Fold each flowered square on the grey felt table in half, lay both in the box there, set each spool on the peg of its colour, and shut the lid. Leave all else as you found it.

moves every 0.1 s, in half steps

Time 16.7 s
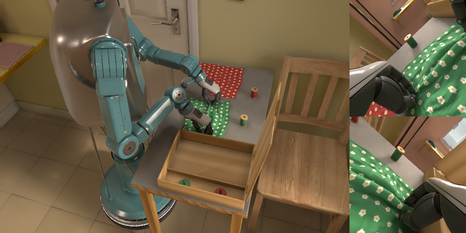C545 R509747467501600500591499458004t516538622i521552624m504562624e435708424 L522747512500600500404500528000t516461622i521447623m504452624e443703566

R497504501 Lt500495498
Rt501506498i500494498m500496499 Li500505499
Rt501507498i500493498 Lt500494498m500504499
hold
Rm500499500
Rt501508497i499493497m500498500 Lt500493498i500505498m500504499
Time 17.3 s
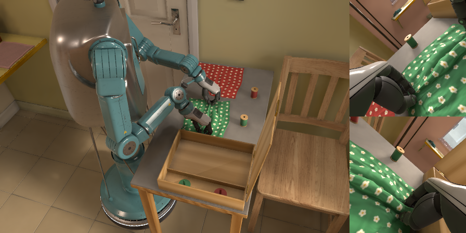C545 R509747467501600500591499458001t515538623i521550625m504558623e435708424 L522747512501600500404501528000t516462622i521448624m504453624e443703566

R497502501 L497500501t500492498
R497496501 L497494501
R497478501t501508498i500492497 L497478501m501504498
R499460502 L500460500
R500456500 L502458501
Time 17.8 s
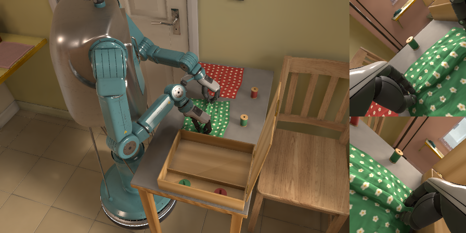C545 R508742467500600500591500458000t515539623i522550625m504556623e436708425 L522742513500600500404500528000t516462623i521448624m505454625e444702567

R500464500m500499500 L502464501m500504498
R500478500t502508497i498492497 L501478498
hold
Rm500499500 L500498500
Rt502509497i499491497
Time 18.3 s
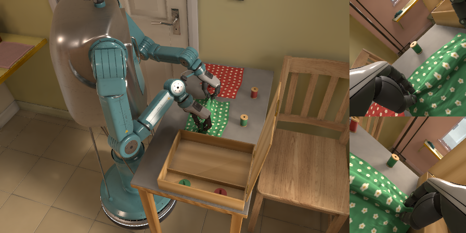C545 R508737467500600500591500458000t514538623i521550625m504555624e437708426 L522737512500600500404500528000t516462623i521448624m504454625e445702567

hold
Rm500499500 L500502500
Rt502510497
R500500500 L500500500
R497488501m500499500 L496488500
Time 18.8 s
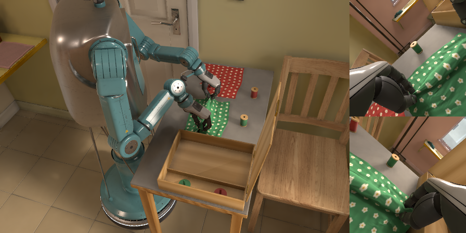C545 R508737467500600500591500458000t514538623i521549625m504555624e437708426 L522737512500600500404500528000t516462623i521448624m504454625e445702567

R492472503t502511497 L492472503
R485448504i499491497e510502507 L484450506
R480428506m500499499e517502515 L479428508
R475418506i499490496m500498500e522504524 L476416509e526480528
R474418508t503512496e512504545 L476416509e539470539
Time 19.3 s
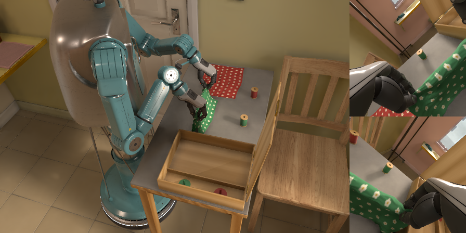C545 R503720468500600500591500458000t514537624i521549625m504554624e439709429 L517720514501600500404501528000t516462623i521448624m504454625e447700570

R485438504m500498500e499504553 L484440506e536472532
R496470500i499490496e493502539 L496470503e525480518
R512510494 L512510497e513492506
R527542491t502513496 L528540491
R541556488 L541554488
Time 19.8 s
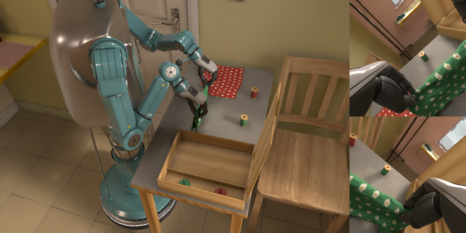C545 R506720467500600500591500458000t514538624i521548625m504553624e438709435 L519720513500600500404500528000t516462623i521448624m504454625e453696574

R548556487 L547556485
R553554486 L552554483
R555554482e524496474 L554554484
R557554483e540494457 L556554485
R554552484e544492459 L556554485
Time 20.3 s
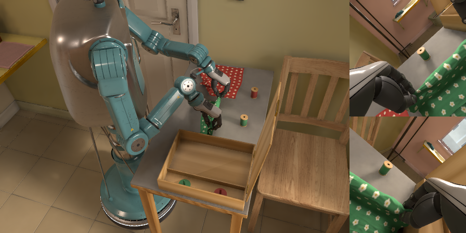C545 R520734463500600500591500458000t514538624i521548625m504553624e444709429 L534734509499600500404499528000t516462623i521448624m504454625e457695567

R552548485e534494476 L552550485
R546544487e522496491 L547544485
R538536489 L539536488
R531528490 L529528490e521482479
R521520492 L521520492e520482492
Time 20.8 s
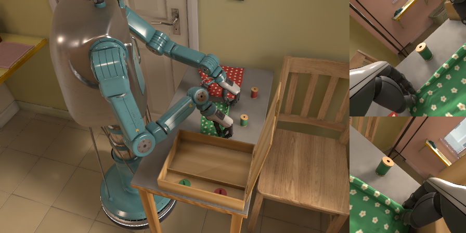C545 R531744460500600500591500458000t514538624i521548625m504553624e450707426 L544744506500600500404499528000t516462623i521448624m504454625e463691558

R513514495 L515514496e515486496
R507508499 L507508499
R503502499
L500500500
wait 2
Rt502509497i499494498m500501500 Lt500495498i499502499m500500499
Rt502500499i500506500m500507500 Lt499502500i500494500m500490500
